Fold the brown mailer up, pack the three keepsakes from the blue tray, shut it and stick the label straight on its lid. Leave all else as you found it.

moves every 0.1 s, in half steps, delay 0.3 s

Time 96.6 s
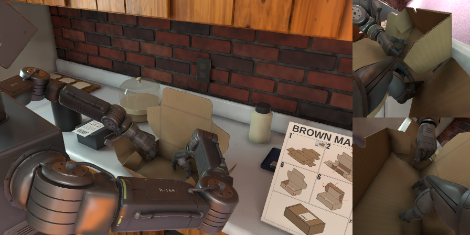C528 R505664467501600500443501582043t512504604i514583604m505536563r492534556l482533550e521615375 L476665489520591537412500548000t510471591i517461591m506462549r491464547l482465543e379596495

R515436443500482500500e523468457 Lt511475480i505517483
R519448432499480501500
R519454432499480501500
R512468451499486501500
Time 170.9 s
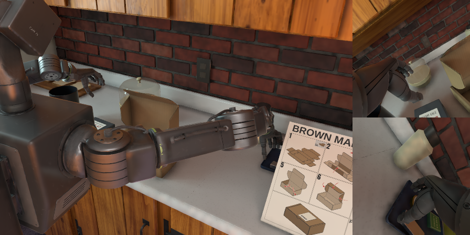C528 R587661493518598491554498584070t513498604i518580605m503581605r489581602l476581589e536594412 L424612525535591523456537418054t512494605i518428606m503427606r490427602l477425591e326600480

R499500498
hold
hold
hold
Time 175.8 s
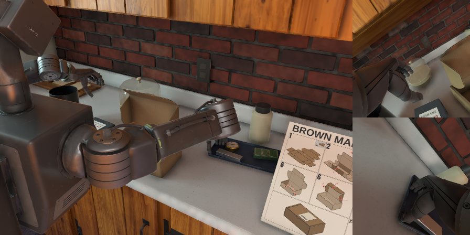C528 R537669512506600499555498584066t510501605i518579606m503580605r489581602l476581589e528592424 L424612524536591523456537418054t512494605i518428606m503427606r490427602l477425591e326599480

R567486416492494506500e542484432
R576496406490494507500e540486424
R577496403490492507500e536490426
R575498404490492507500e531494424
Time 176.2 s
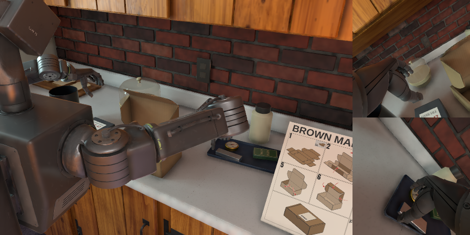C528 R544661505504600497553501585070t513498605i518581606m503580605r489581602l476581589e535587414 L424612524536591523456537418054t512494605i518428606m503427606r490427602l477425591e325599479

R570500408491492504500
R558516425493496503500
R545528444
R527534468
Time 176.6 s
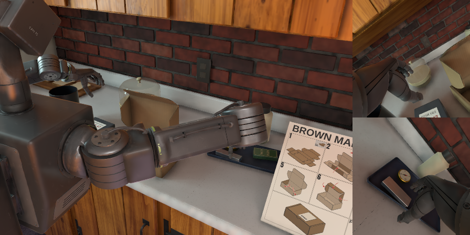C528 R558660488501600491548507587070t513498605i518581606m503581605r489581602l476581589e541585400 L424612524536591523456537418054t512494605i518428606m503427606r490427602l477425591e326599480

R512528483
R501524493
R498518496
R493512490
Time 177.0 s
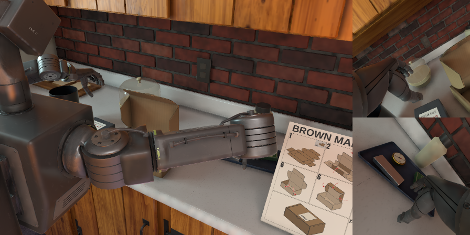C528 R565664479500599489547510588070t513498605i518581606m503581605r489581602l476581589e543588395 L424612524536591523456537418054t512494605i518428606m503427606r490427602l477425591e326599480

R487506482
R484500474
R480500472500498500500i500499500
R482500471
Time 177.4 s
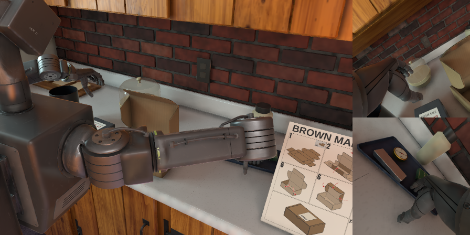C528 R565668478500599489547510588070t513498605i518581606m503581605r489581602l476581589e543589394 L424612524536591523456537418054t512494605i518428606m503427606r490427602l477425591e326599480

R480500472
R480500472i500498500
R481498473
R487498482i500497500m500498501
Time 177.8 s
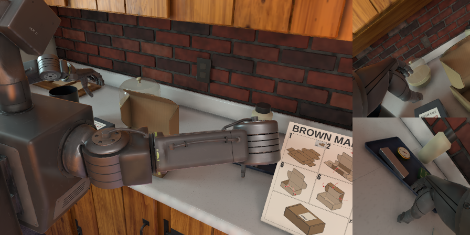C528 R562668473500599489547510588071t513498605i518582605m503582605r489581602l476581589e544589389 L424612524536591523456537418054t512494605i518428606m503427606r490427602l477425591e326599480

hold
Ri500497500
Rm500499500
hold
